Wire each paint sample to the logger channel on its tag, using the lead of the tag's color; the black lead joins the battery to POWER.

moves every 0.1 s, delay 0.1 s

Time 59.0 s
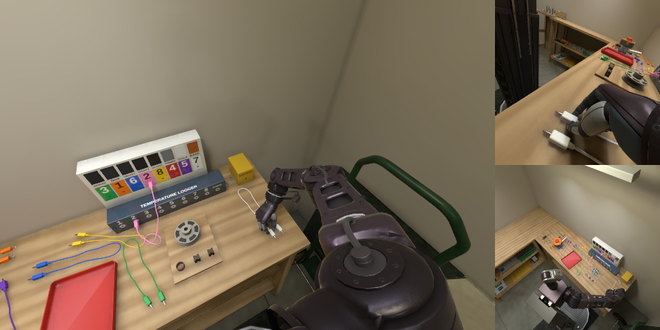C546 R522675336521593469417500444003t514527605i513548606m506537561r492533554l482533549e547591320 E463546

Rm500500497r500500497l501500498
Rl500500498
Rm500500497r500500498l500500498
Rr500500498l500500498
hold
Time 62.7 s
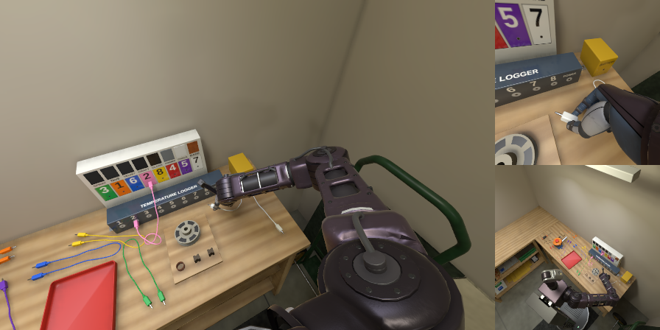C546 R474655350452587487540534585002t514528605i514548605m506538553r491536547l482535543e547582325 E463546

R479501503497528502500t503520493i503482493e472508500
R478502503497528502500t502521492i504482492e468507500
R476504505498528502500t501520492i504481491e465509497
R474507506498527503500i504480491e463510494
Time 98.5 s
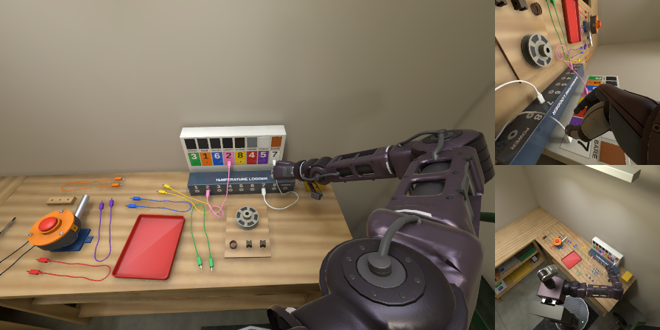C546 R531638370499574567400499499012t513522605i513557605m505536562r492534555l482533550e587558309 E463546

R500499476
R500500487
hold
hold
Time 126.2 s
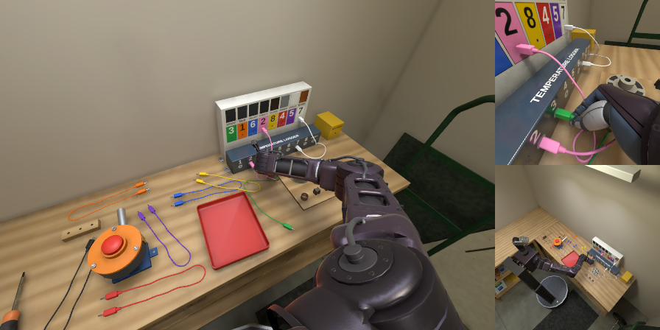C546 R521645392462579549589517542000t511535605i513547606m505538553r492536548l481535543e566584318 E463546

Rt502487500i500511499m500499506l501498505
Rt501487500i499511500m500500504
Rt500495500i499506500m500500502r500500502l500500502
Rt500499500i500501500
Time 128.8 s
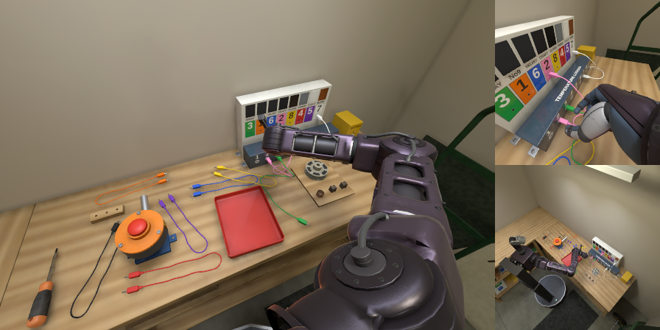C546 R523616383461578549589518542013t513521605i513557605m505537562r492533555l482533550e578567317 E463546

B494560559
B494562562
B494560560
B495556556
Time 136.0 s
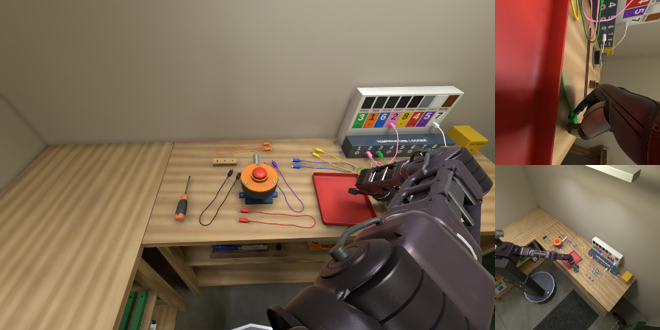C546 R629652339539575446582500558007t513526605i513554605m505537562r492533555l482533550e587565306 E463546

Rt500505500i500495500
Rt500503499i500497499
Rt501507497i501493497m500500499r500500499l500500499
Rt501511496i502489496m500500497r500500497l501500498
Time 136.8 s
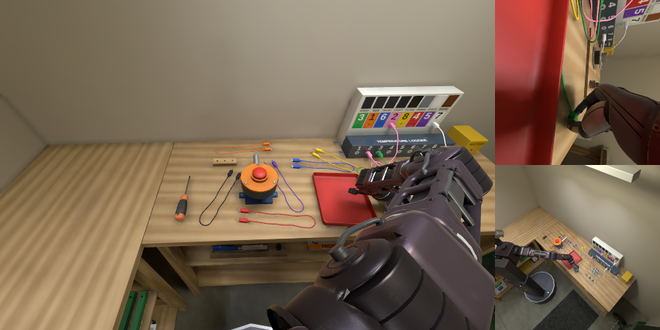C546 R629652339539575446582500558001t513529604i513550605m505537559r492533553l483533548e587565306 E463546

Rm500500497r500500498l500500498
hold
R499497500t502513495i502487495m500500498r500500498l500501498
R499486500t502517493i503483493m500500498r500501498
R499474500t502518493i503482493m500500498
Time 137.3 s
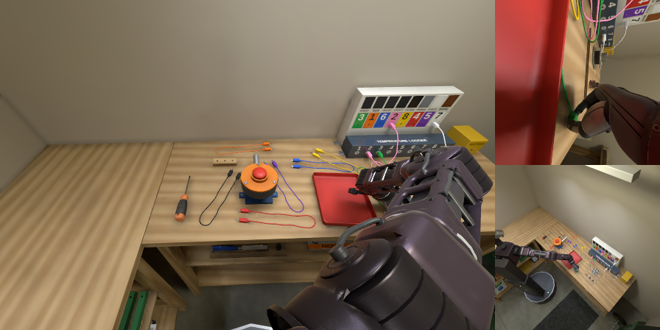C546 R629651339539575446582500558001t513529604i513550605m506537555r492533550l482533545e587564306 E463546

R499463499m500501498l500501499
R499457499r499501499
R499452499
R499451499l500501499e509465486
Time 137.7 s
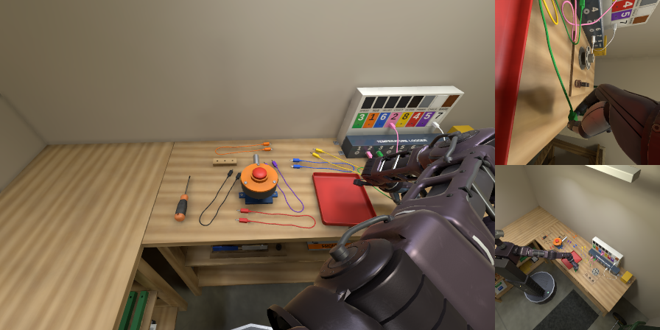C546 R629638339539575446581500558001t513530604i513550605m506538553r492534548l482534543e591552304 E463546

R499457499
R499468499
R499482500i503482492r500501499
hold
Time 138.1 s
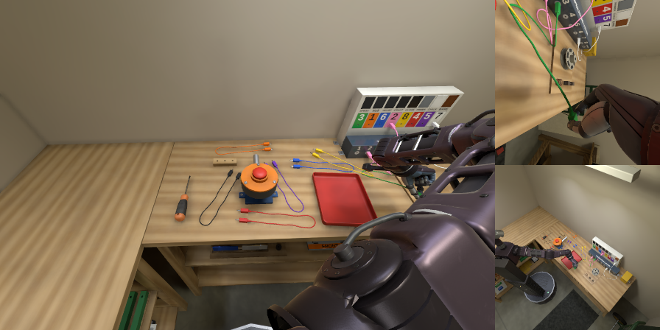C546 R629621339539575446582500558001t513530604i513550605m506538553r491535547l482535543e594539299 E463546

hold
hold
hold
B499498500
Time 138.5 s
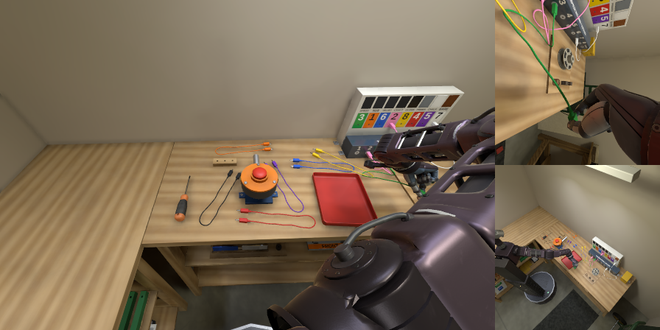C546 R629619339539575446582500558001t513530604i513550605m506538553r491536547l482535542e594539299 E463546

B498494500
B496487500
B494479500
R501500500 B491473500
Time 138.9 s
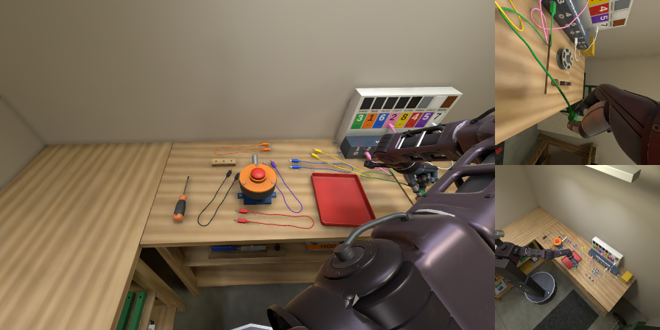C546 R629619339539575446582500558001t513530604i513550605m506538553r491536547l482535542e595539299 E463546

B489467500
R500499499 B487462500
B486456499
B485453499
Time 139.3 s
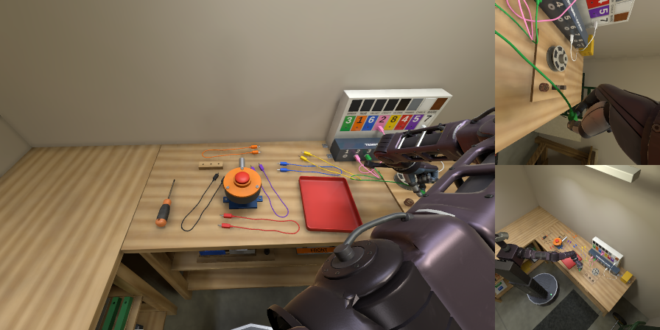C546 R629619339539574446582500558001t513530604i513550605m506538553r491536547l482535542e595539299 E463546

B484450500
B482447500
B482445500
B482445500
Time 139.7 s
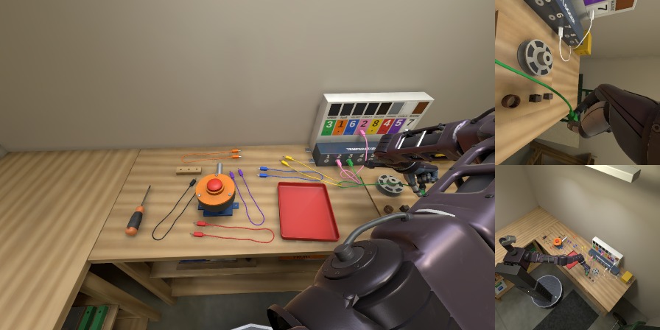C546 R629619339539574446582500558001t513530604i513550605m506538553r491536547l482535542e595539299 E463546

B481444501
B482446500
B483448499
B484451499
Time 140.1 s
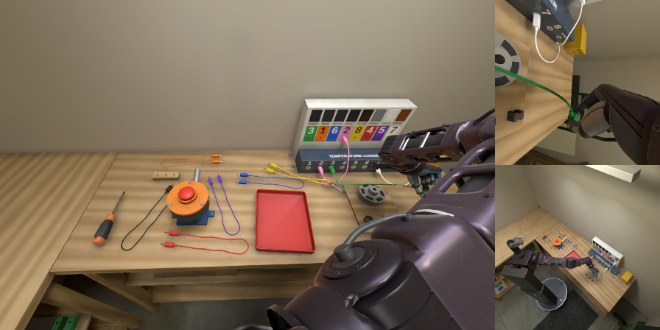C546 R633618338539574446582499558001t513530604i513550605m506538553r491536547l482535542e599538298 E463546

B486456500
B488460500
B489466499
B489470497
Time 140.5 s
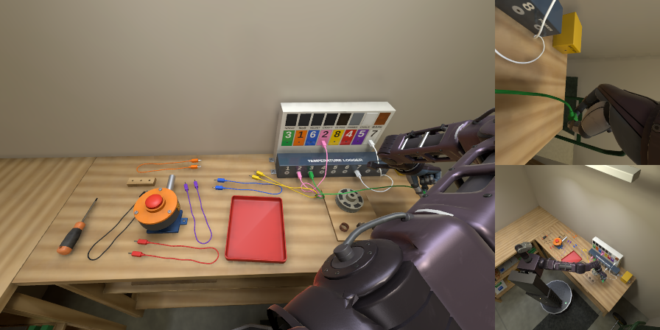C546 R632618339539575446582500558001t513530604i513550605m506538553r491536547l482535542e599539300 E463546

B491476499
B495482501
B498490501
hold
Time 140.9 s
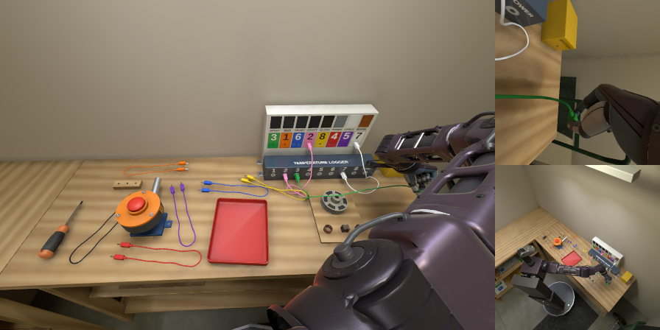C545 R633620342538575446582500558001t513530604i513550605m506538553r491536547l482535542e597543304 E463546

hold
hold
R504504504
hold
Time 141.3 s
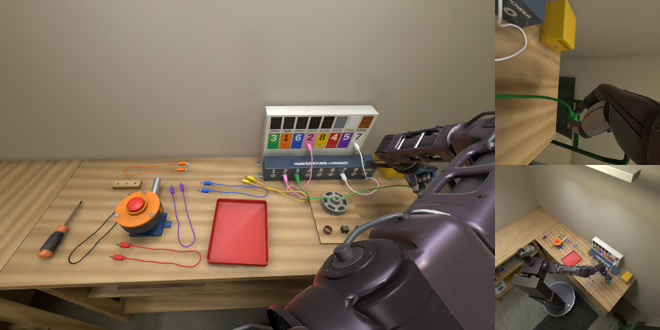C545 R634619342539575446582499558001t513530604i513550605m506538553r491536547l482535542e600543305 E463546

hold
hold
R501502502
hold
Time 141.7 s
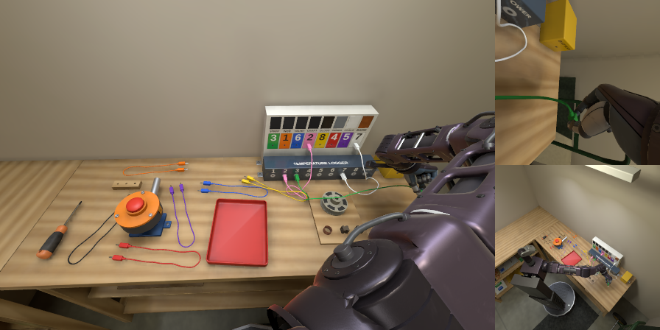C545 R634619342539575446582500558001t513530604i513550605m506538553r491536547l482535542e599543304 E463546

Rt503518493
hold
hold
R502502502
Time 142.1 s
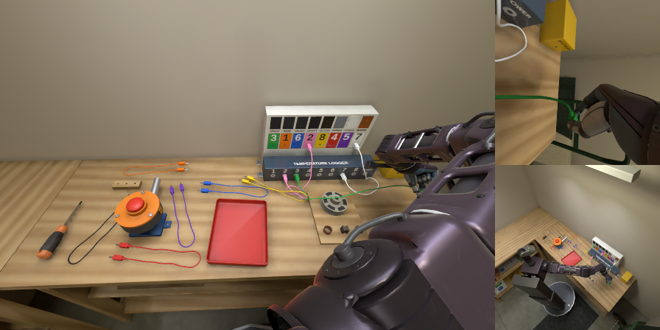C545 R634619342539575446582500558001t513530604i513549605m506538553r491536547l482535542e599543304 E463546

hold
R501502503
R493503510499494501500
R483503519499487501500
R472502528498480502500
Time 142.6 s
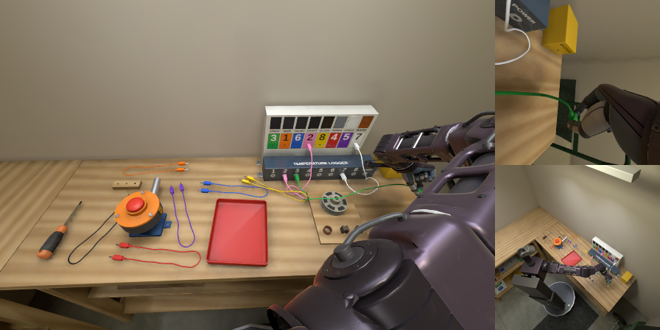C545 R632619344541574448578500562001t513530604i513549605m506538553r491536547l482535542e599543304 E463546

R465502534498476502500
R462503537497474502500
R462503537497473502500
R463502531497473502500
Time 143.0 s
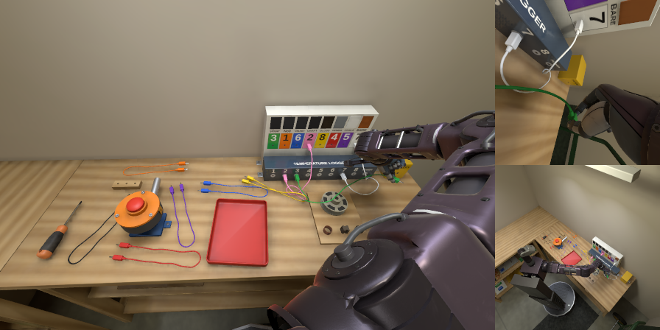C545 R617619358555574462553505585001t513530604i513550605m506538553r491536547l482535542e598544306 E463546

R463502524497473502500
R463502515497473502500
R464501507497473501500
R465501501496473500500
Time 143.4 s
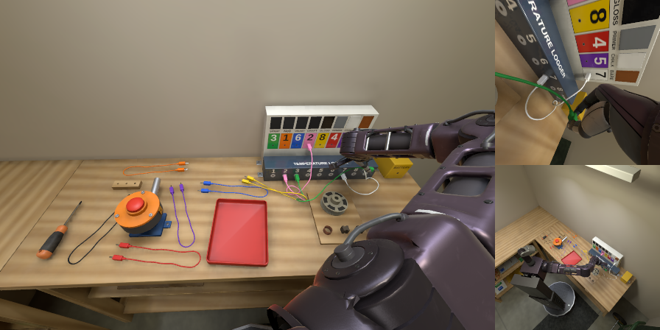C545 R602619366565574483516509598001t513530604i513549605m506538553r491536547l482535542e598545306 E463546

R465501499496473500500
R464501499496474500500
R465502498497474500500
R465501498497473500500
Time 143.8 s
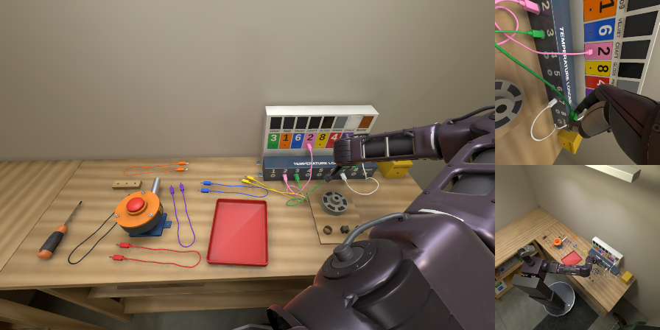C545 R586618366568573505478514596001t513530604i513549605m506538553r491536547l482535542e598541305 E463546

R465501498496473499500
R465501498496473499500
R465501499497473499500
R466501499498474498500
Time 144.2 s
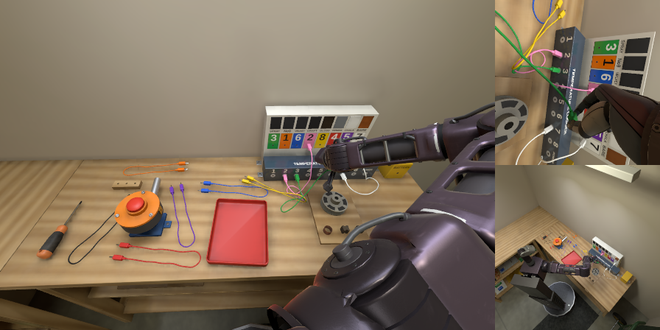C545 R571618365563573527443520580001t513530604i513549605m506538553r491536547l482535542e599539304 E463546

R466501500498474498500
R465502504497473498500
R464502510497473498500
R462502517498473498500
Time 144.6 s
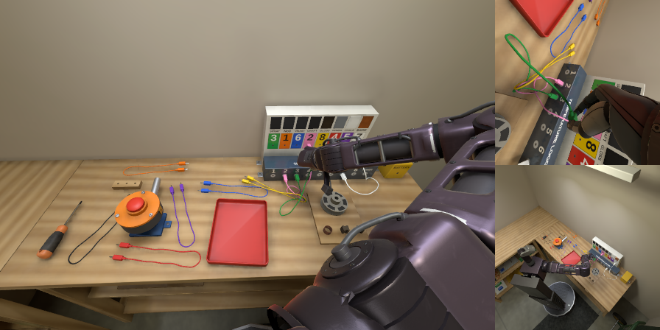C545 R556617366551572547418524552001t513530604i513549605m506538553r491536547l482535542e598539305 E463546

R462502524499473497500
R461502529499473497500
R461503531499473497500
R467507531499477497500
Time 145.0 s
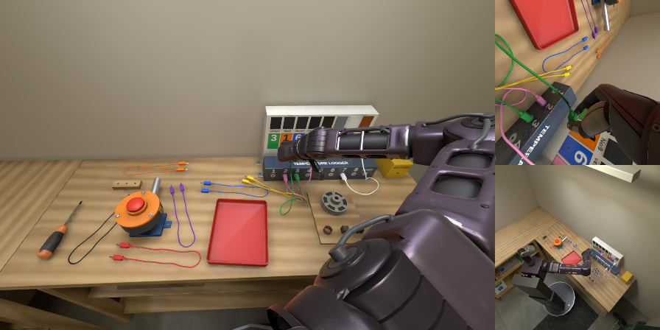C545 R538617376533571562406528517001t513530604i513549605m506538553r491536547l482535542e595549310 E463546

R475511530499482497500
R486514525500489498500e482528512
R495515518
R500511511500498500500
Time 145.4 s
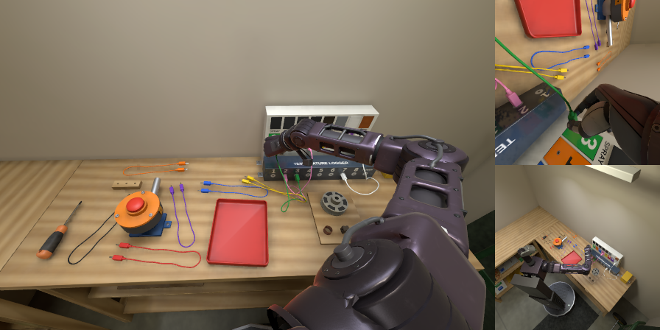C545 R529621387521570568405531497001t513530604i513549605m506538553r491536547l482535542e588565315 E463546

hold
R502503503
hold
hold
hold
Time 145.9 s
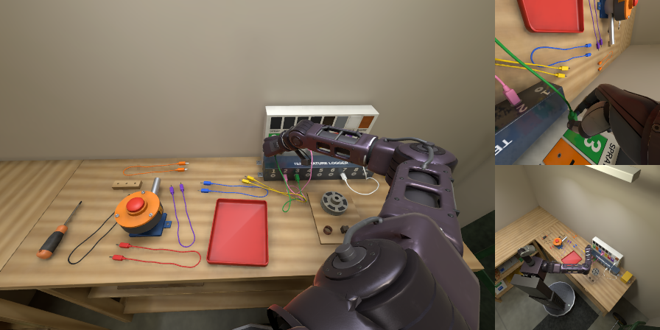C545 R528623389521570568405531497001t513530604i513549605m506538553r491536547l482535542e586568316 E463546

hold
R503502502
R504504502
R504504503
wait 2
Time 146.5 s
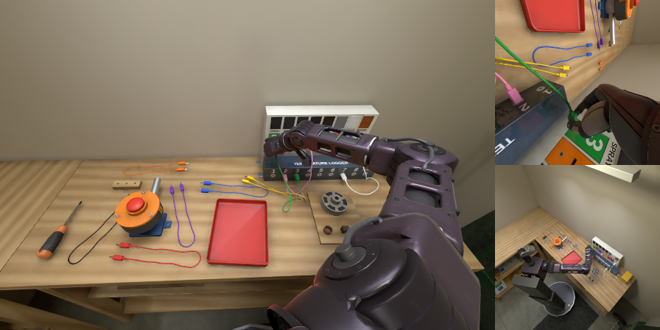C545 R529623389521570568405531497001t513530604i513549605m506538553r491536547l482535542e586568316 E463546

hold
R501502503499499500500
R500501505498498500500
R500501506
R501501507498499500500
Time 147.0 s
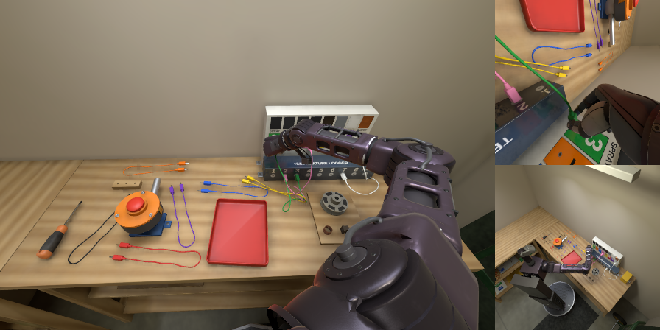C545 R529623390520571567405531495001t513530604i513549605m506538553r491536547l482535542e586568317 E463546

R501501507
R501502508
R501503508
R502503507
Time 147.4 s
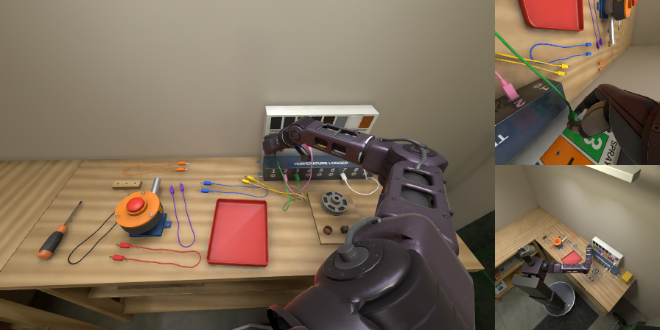C545 R528623392520572567405531494001t513530604i513549605m506538553r491536547l482535542e584570318 E463546

R502502506
hold
hold
R502503504
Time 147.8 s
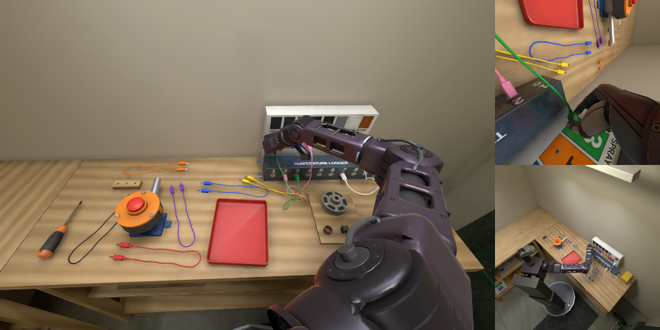C545 R528623393520572567405531494001t514530604i514549605m506538553r491536547l482535542e583571319 E463546

hold
hold
hold
R502501507t503526487i505474486l500500501
R502501509t504532482i506469481
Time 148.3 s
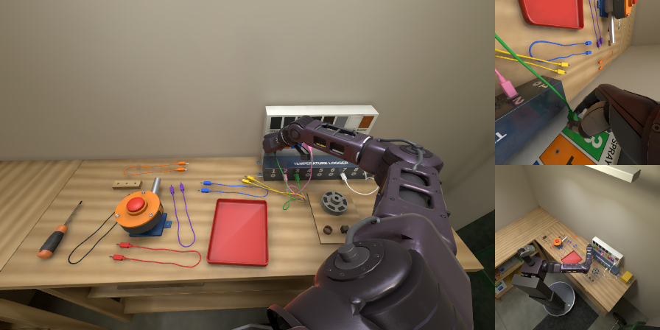C545 R528623393520572567405531494001t514530604i514549605m506538553r491536547l482535542e583571319 E463546

R503501510t505533482i507468481
R503501510t504532482i507468480
hold
hold
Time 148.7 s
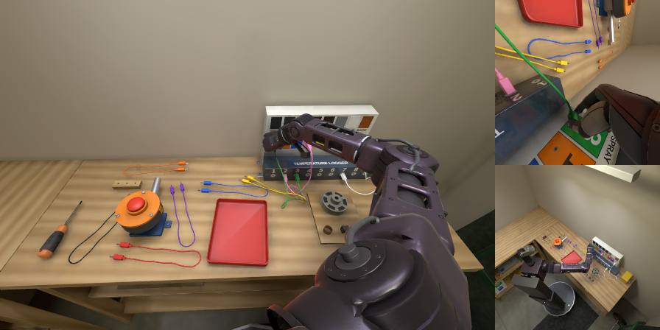C545 R528622395519572566405531494001t514531604i514549605m506538553r491536547l481535543e582571320 E463546

hold
R503503506
R502503504
R502503503
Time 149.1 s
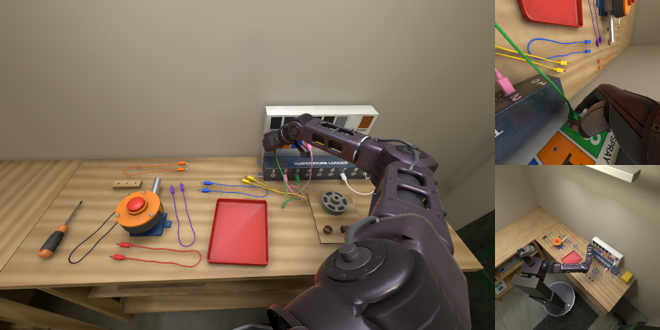C545 R528622395519572566405531494001t514531604i514549605m506538553r491536547l481535543e582572320 E463546

R502503502
hold
R502502503
hold
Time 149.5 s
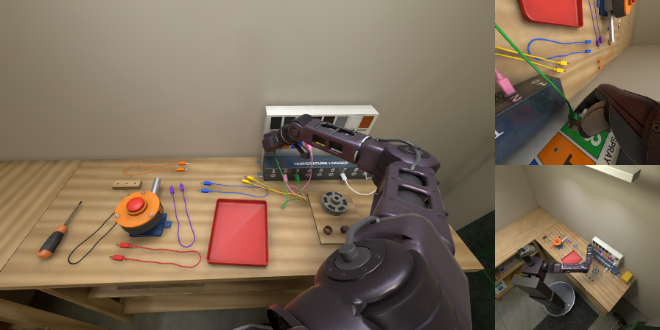C545 R528622394519572567405531494001t514531604i513549605m506538553r491536547l481535543e582571319 E463546

hold
R502502502t501517493i503482492
Rt500501500i500499500
R501503501t500498500i498502500
R501503500t500496500i495503500
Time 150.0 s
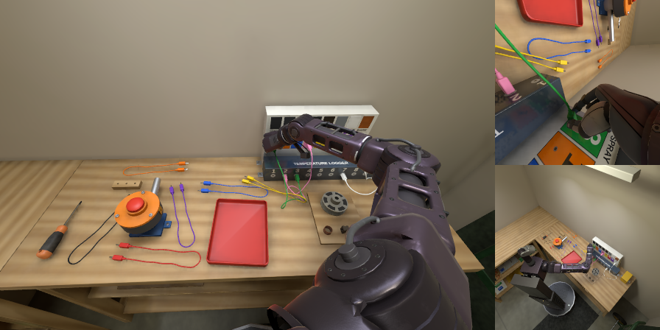C545 R528622394520572567405531494002t514529604i516551606m506538553r491536547l481535543e582571319 E463546

R502503498i498502499
R502503495
R502503492t500498500m500499502r500500501l500499502
R502503492m500499503r500499503
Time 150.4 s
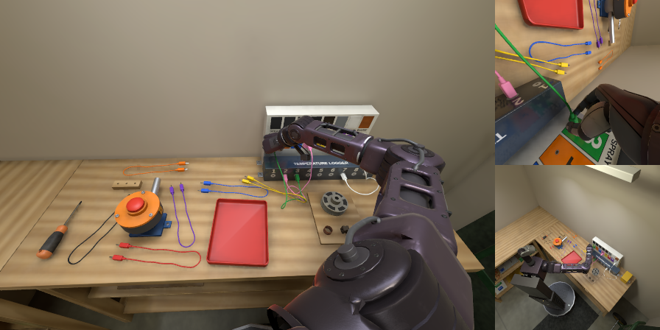C545 R528623392520572567405531494007t514526604i513553605m506538553r491536547l481535543e584570318 E463546

R502503496t499498500m500499506r500498506l501498504
Rm500500504r500500504l501499503
Rr500500502l500500502
Rt500500501i500500501m500500502r500500502l500500501
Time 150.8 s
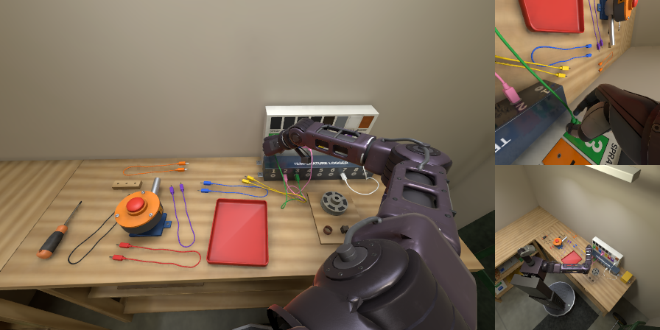C545 R528623390520572567405531494008t513524604i513554605m506537558r492535552l482534547e585569317 E463546

Rl500500501
Rt500504500i500496500m499500504r500499503l501499502
Rt500505500i501494500
R502503502t500505500i501494500m500500502
Rt500504500i501494500
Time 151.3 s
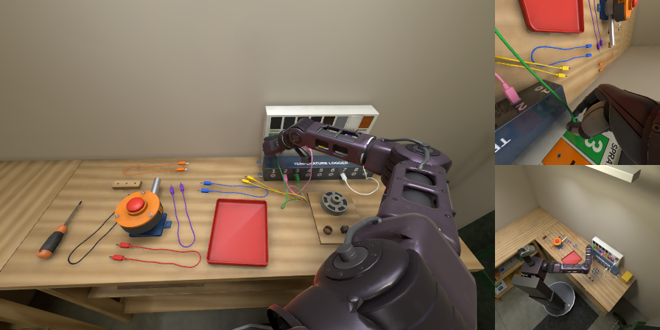C545 R528623390520572567405531494003t513528605i513550606m505537562r492533555l482533550e585569317 E463546

Rt500505500i501494500
Rt500501499i500494499
Rt500505498i500494497m500500499
Rt500508497i501492496m500500497r500500498l500500498
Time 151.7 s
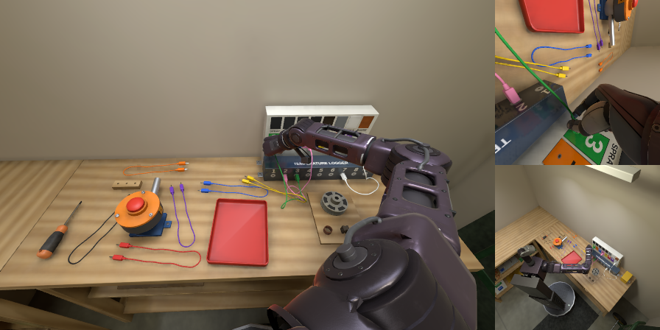C545 R528623390520572567405531494000t513529605i514546606m505537562r492533555l482533550e585569317 E463546

Rl501500498
Rt500509497i501492497m500500497r500500497
Rt500508498m500500497l501500498
Rr500500498
hold
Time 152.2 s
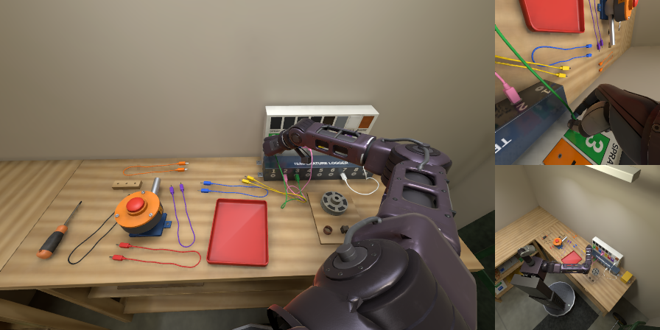C545 R528623390520572567405531494000t513531604i514545605m505537558r492533552l483533547e585569317 E463546

Rt500508497m500500497r500500498l500500498
R502502505t501509497i502491497r500500498
R502501509r500500498
R502501513t501510497i502490496m500500498r500501498l500501499
R503501515t500512496i501488495m500501498l500501499
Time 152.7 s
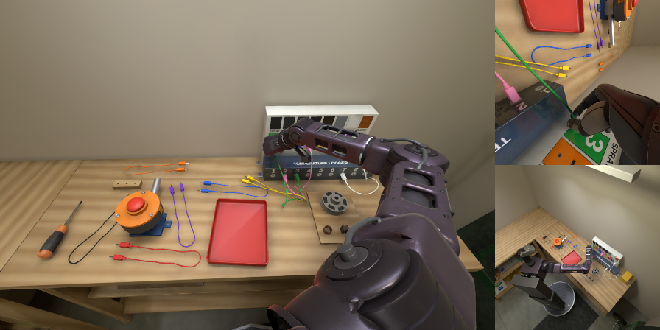C545 R528623391520572566405531494000t514531604i515545605m506537554r492533549l482533545e585570318 E463546

R503502514t499513495i501486494
R503501512t500515494i502484493r500501499l500501499
Rt500516493i503483492
hold
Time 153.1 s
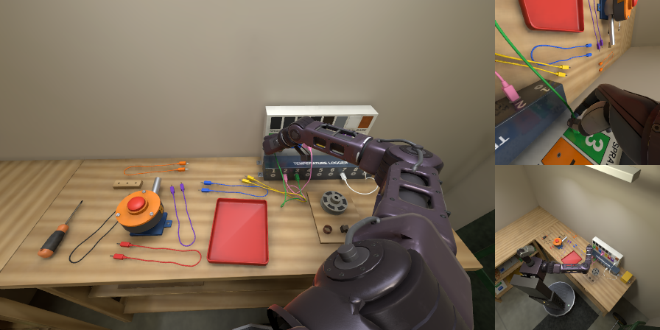C545 R528623393519573566405531493000t515533604i514545605m506538553r492534548l482534543e583571319 E463546

Rr499501499l500501499
hold
R503501511
hold
R502502508
R502502505
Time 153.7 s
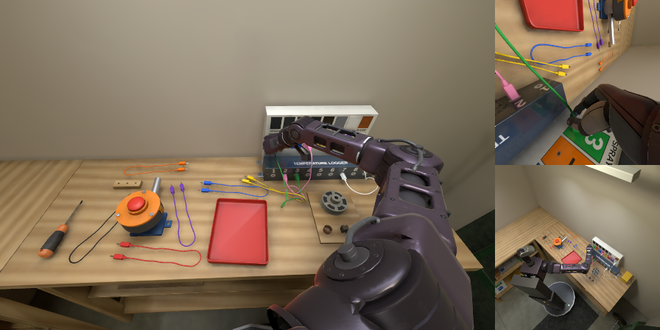C545 R529623393519573566405531494000t516533603i516545605m506538553r491535547l482535542e583571319 E463546

R501502504
R501502503
R501502503
hold
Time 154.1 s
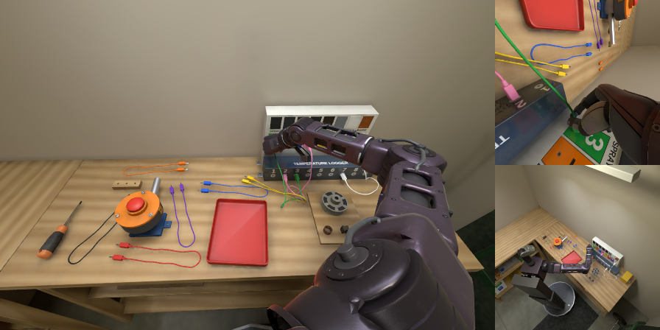C545 R528623392520572566405531494000t515534603i516545605m506538553r491535547l482535542e584570318 E463546

hold
Rt500512495i501485493m500500501l500500501
Rt499503498i500495497m500499504r500499503l501499503
Rt498492501i499507500m500500505r500499507l501498505
Rt498488501i498512500m500499507
Rt498488502i498513501m500499506
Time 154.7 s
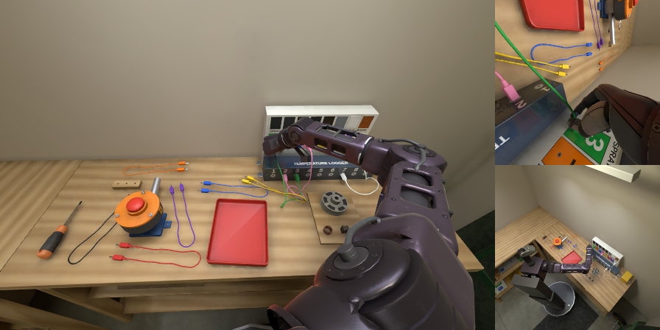C545 R528623392520572566405531494000t514532603i515546605m506537556r491534550l482534545e584570318 E463546

Rt499491501i498508501r500499502l500500501
Rt500498500i499502500r500500502l500500501
Rl500500501
Rr500500501l500500501
